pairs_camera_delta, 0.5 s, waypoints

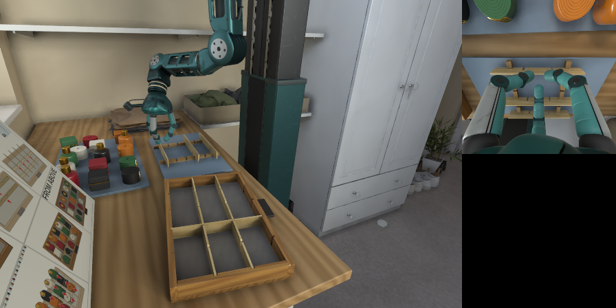R -247 -56 924, -3 91 42, 11 -42 90, 21, tips 0 -18 153, 16 10 153, -16 9 152. Base. Camera 1179, 3 -91 -42

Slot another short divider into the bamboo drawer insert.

position x=+0 y=+36 z=+15 grip=+1 index index_x=+0 index_y=+0 index_z=+0 middle middle_x=+0 middle_y=-1 middle_z=+0 | base forward=+0 left=+0 turn_left=+0.0
